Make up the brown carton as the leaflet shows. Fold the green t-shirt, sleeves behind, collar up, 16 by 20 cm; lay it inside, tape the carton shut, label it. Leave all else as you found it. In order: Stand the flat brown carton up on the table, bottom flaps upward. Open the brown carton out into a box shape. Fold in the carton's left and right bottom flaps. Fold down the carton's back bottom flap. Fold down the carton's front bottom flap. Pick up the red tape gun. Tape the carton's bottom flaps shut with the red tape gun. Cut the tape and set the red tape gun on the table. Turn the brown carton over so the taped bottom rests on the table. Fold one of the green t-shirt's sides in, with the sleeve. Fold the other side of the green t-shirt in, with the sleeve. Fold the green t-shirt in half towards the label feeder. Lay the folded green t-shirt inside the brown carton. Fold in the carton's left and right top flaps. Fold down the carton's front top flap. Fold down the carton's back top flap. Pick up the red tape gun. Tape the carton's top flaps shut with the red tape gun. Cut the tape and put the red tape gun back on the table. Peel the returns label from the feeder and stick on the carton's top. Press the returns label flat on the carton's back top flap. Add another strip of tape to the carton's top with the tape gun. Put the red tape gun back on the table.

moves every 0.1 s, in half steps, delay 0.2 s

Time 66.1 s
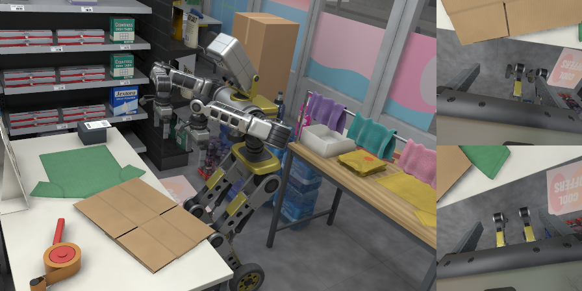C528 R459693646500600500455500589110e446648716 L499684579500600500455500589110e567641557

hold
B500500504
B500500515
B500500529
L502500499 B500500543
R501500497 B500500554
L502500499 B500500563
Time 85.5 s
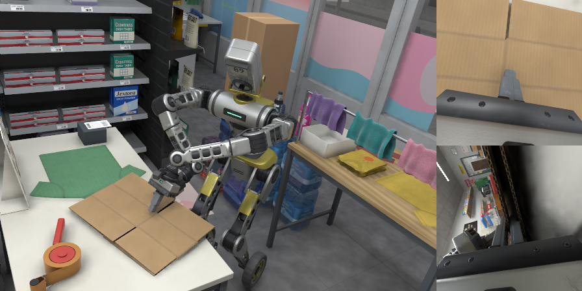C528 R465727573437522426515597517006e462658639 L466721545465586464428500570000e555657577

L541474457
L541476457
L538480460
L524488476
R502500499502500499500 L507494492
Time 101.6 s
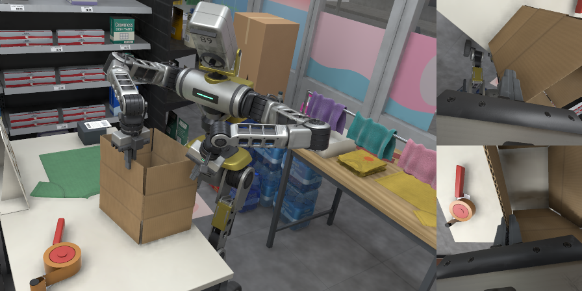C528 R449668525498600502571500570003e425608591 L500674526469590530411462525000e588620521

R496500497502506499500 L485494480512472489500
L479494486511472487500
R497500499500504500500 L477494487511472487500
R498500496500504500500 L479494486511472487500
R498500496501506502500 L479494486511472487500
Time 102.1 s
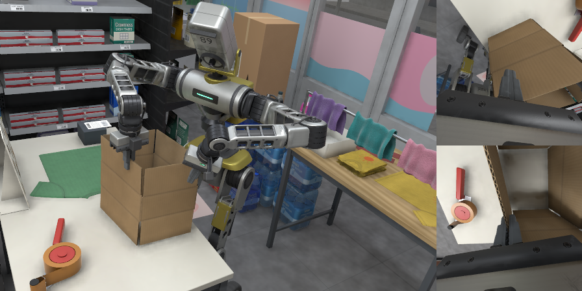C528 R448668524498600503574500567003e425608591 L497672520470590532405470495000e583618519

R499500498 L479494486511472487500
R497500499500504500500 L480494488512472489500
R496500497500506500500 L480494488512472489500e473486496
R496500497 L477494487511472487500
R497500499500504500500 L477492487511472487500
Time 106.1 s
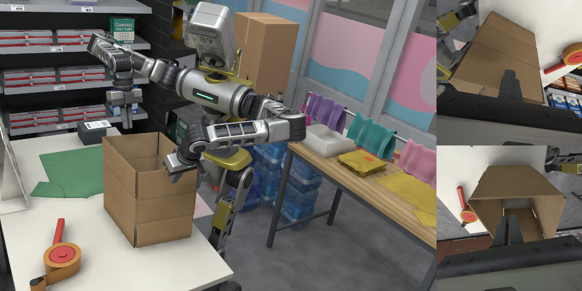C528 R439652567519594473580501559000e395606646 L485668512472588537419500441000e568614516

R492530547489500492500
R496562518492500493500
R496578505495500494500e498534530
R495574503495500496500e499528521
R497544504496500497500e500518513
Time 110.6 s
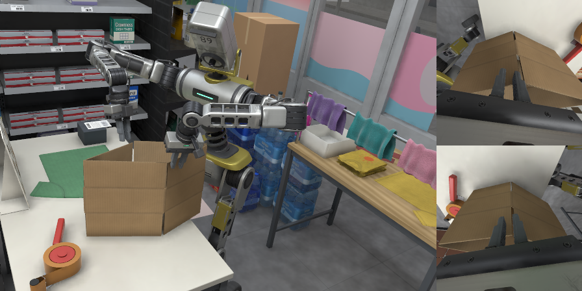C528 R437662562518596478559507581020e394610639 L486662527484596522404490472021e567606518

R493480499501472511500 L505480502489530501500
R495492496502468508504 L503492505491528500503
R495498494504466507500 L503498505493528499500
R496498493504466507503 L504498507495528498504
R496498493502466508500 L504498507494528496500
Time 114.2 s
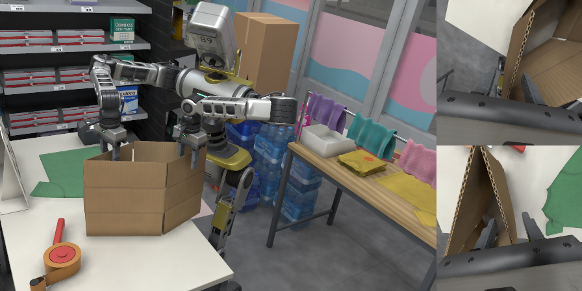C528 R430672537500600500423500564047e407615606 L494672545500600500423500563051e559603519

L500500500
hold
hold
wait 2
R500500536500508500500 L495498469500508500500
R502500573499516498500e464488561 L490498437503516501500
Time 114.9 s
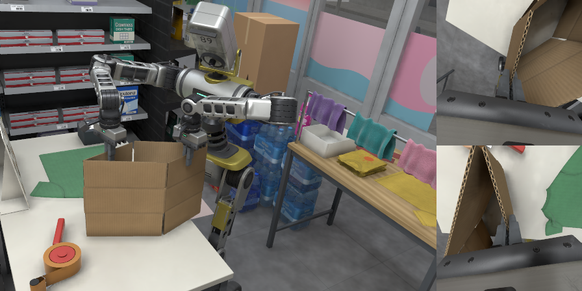C528 R430672537500600500423500564003e407615606 L494672545500600499423500563003e559603519

R512500588499518498500e462488571 L479498425503518501500
R524500586497518499500e470490565 L469498426503518501500
R533500577496518497500e477492557 L457500434504516503500
R541500571496516497500 L448500443504514503500
R550500562496514497500 L443500451504514503500
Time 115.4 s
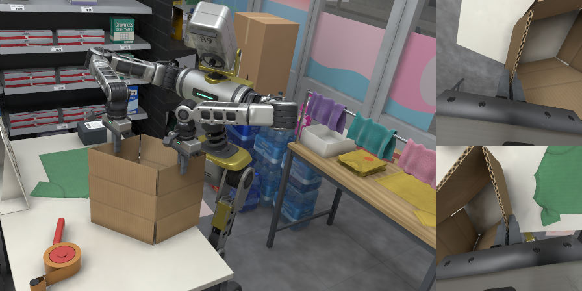C528 R433672559499600501434498575003e398612622 L488671526501600499434501575003e559607517

R558500551496512497500 L439500455504512503500
R562500538 L438500462504508503500
R564500528495502496500 L436500472e441506508
R566500520 L435500482e438504511
R560500512 L442500492
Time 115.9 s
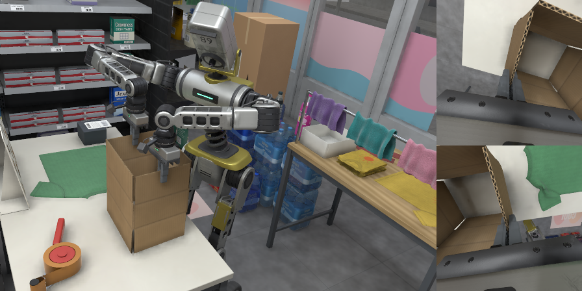C528 R447672573498600502441498581003e398610624 L473672513501600499441502581003e544609518

R513500495 L489500505
R463500481 L540500520
R440500470495500496500 L559498532
R441500465e490508523 L555498537
R464500474 L532498526
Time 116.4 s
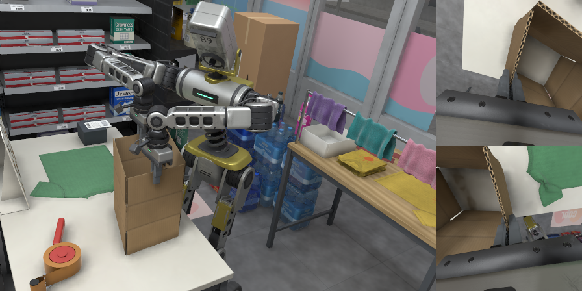C528 R446672573499600501441498580003e398611625 L475672514501600498441502581003e546609518

hold
hold
hold
R505498493504500503500 L495498507496500497500
R508496489511500508500 L494496510489500492500
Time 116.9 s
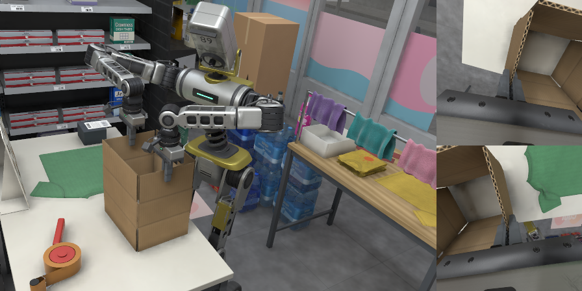C528 R441672570499600501441498581003e397611626 L479672517501600499441502581003e550609517

R508494489514500511500 L492494511486500491500
R510494488511500508510 L492494511487500493510
R512496485501500502509 L489496514496500497500
R512500480493500495509 L487500518507500505510
R513502477485500488500 L484502522515500512500
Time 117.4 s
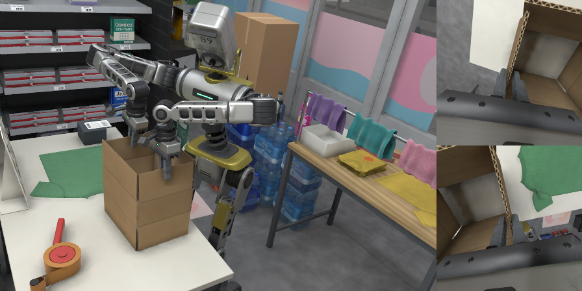C528 R443671567492599511442486580012e402608617 L478671520508599489442514580013e544605519

R516502478478500484505 L485502523521500514504
R515502481480498483500 L486502521523500513500
R512502485483498484504 L487502518521500510505
R511502483486500485500 L488500515518500509500
R511502486487500484500 L488502515518500509500e507510496
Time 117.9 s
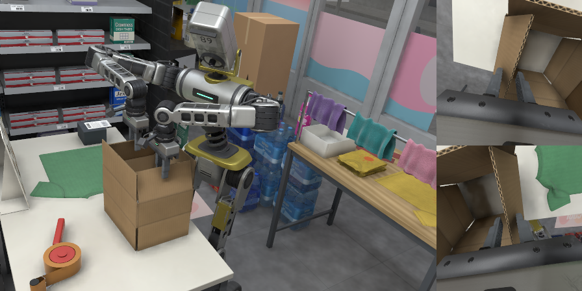C528 R446671563504600496441505581033e399612621 L474671524498600505441495580033e547610517

R511502486487498484500 L489502517520500508500
R511502486486498485505 L489502514520502508505
R511502486486498485500 L489502514521502510500
R511504486485498483500 L489504514521500510500
R511508483482498478500 L487508518523502510500
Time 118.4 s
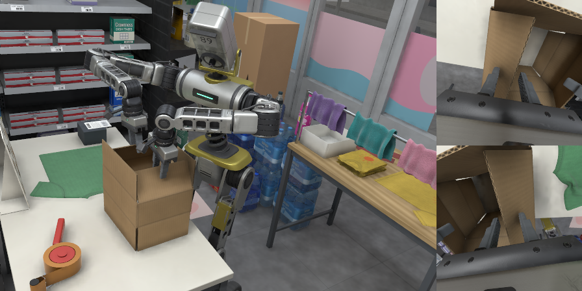C528 R449672559517597485442522579038e396616625 L472672527491597522442477578039e549614516

R513510482481498476500e486528530 L486512521529504512500
R513516482482496478500e489526526 L488516520528504510500
R512518485485496480503 L489518517523504506500
R507512492 L492514511
R503508496
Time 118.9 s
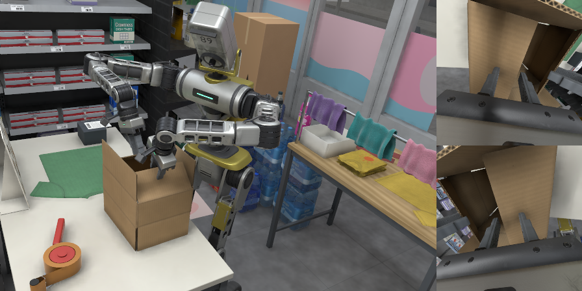C528 R452674555536589472447544572042e393623631 L469674531485589543446456572039e549622514

R502504499499500498500
R502504499
hold
hold
R500518500502496495484 L499516503506502499487
R501530502503496492468 L499530503508504498471
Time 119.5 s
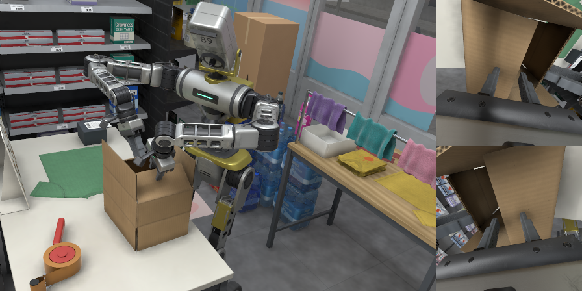C528 R452675555537588471448546572042e393624632 L469675532485589544447455572039e549622514

R498540505504498495500 L504540498503504496500
R497538504505498502490 L503540496497502495491
R496544506511500508500 L506542495490500489500
R496542505514500511500 L504542495485500488500
R494540505517500511500 L504540495485500488500
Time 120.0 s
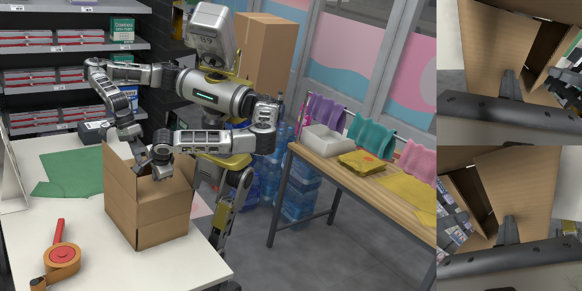C528 R452682556539588475447544572000e393628630 L469682531488588545447456572000e546626514

R494538505517500511500 L506536495485500488500e478490505
R495534507517500511500 L507534492485500488500
R492534511518500513500 L508534489484500486500
R490532512518500513500 L511532486484500486500
R490528512517500511500 L511528486485500488500
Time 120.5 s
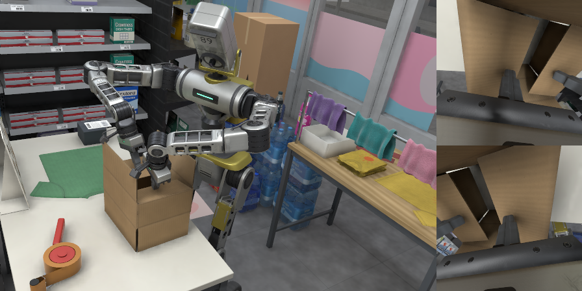C528 R451691556530594487443529577000e396628622 L469691531497594533443472577000e541624515

R491518509 L508518489489500492500
hold
R496506505
hold
R497504504
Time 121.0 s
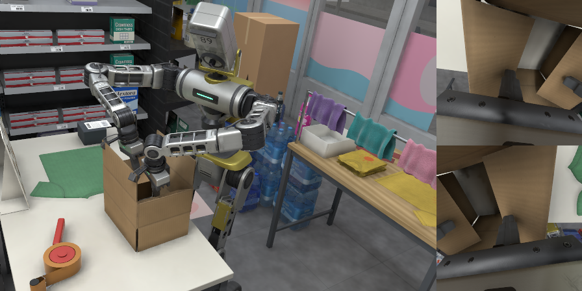C528 R450695558525597495442519579000e397628619 L471695529503597525442482579000e539624516

hold
R500496500499500498500 L502494499501500502500
R504478494492500493500 L496476505510500506500
R507464492486500489500 L495462507517500511500
R506460495483500489500e488490533 L496460506518500513500
R502460499483500489500e488488538 L501458502517500511500
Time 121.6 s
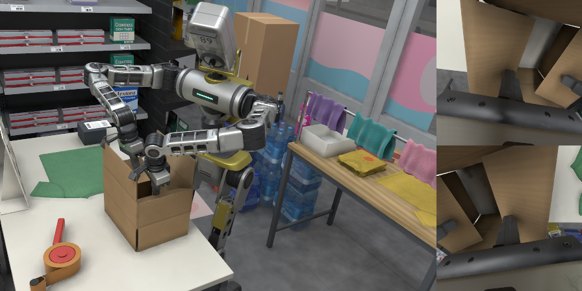C528 R451691557528595491442525578000e396628622 L470691530500595530443475578000e541624515

R497456504485500488500 L503456496514500511500
R496464505488500490500 L502464495512500510500
R497482504 L501482497
hold
L500500500
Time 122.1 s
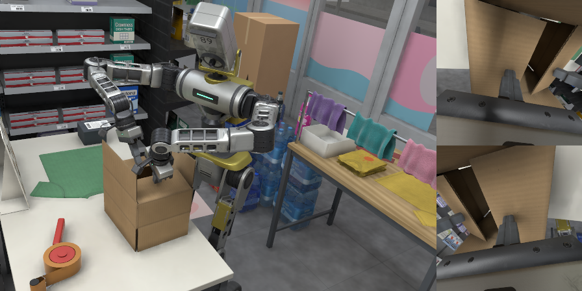C528 R451681557538590478446541573000e393626631 L470681530490590542446459574000e547624514

hold
R505494497503500501525 L500486496500496500500
R516482492508498507500 L499458485499490498500
R524470490513496511540 L499436476498488496500
R529466490515496512500 L500430473500486496500e498462505
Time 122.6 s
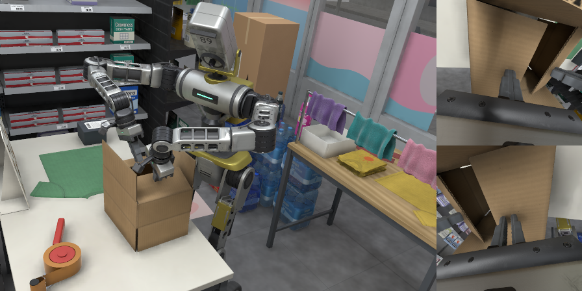C528 R452679556536591481444537574025e394624628 L470676529489590542443460572000e547622515

R533472485518498513521 L490434471501484497500
R542486481519502515500 L471444465501482497500
R549498477521504514520 L458450461503480496500
R552502473521504514500 L452452459503480496500
R542508481517504511500 L450464460501482497500
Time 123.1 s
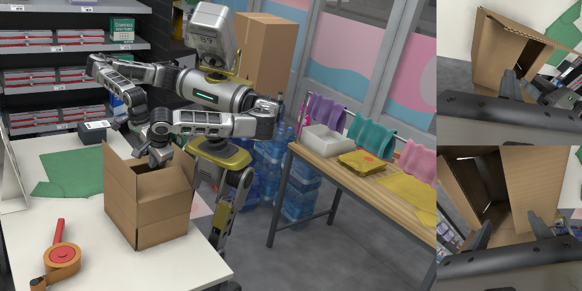C528 R463673552523597497441516579090e404616609 L465659520485590541431461561000e542615517

R520522492 L447486462501486497500
R504530498 L445502468501488497500
R498530501 L451508474499490498500
R500526500 L459508474499492498500
R502526499 L472518481499494498500
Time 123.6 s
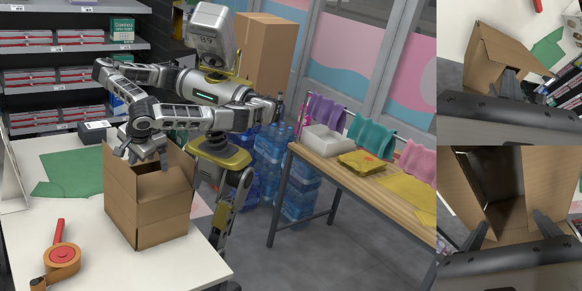C528 R468679549518598504441507581090e410617600 L451655510483590540423462551000e522615524

R500530500 L485538497
R500530500 L496552502
R500530500 L501556502
R500522500 L500544504
R500512500e504498495
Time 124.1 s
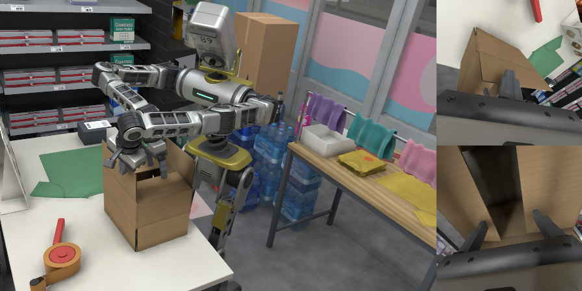C528 R468686549518598504441507581090e410621600 L447666509482590539421463549000e517621526

hold
hold
L499500498
hold
hold
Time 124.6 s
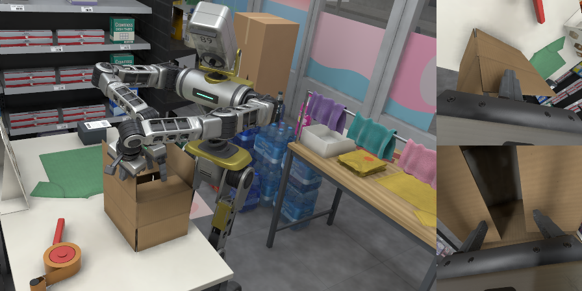C528 R468687549518598504441507581091e411620599 L447668509482590539421463549000e518622526

L505494506
L514488513
L516484514
L516486514
L519492515e536484486
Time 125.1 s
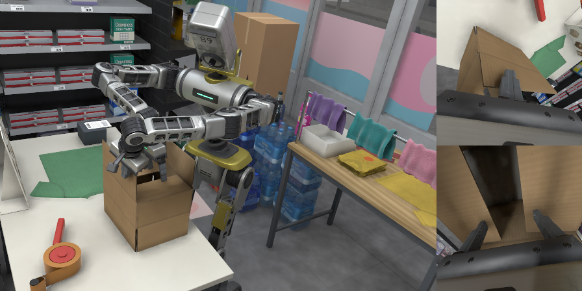C528 R468687549518598504441507581091e411620599 L449666511482590539421463549000e523620523

L520498517
L522500516
L520502517
L520506517
L520508517
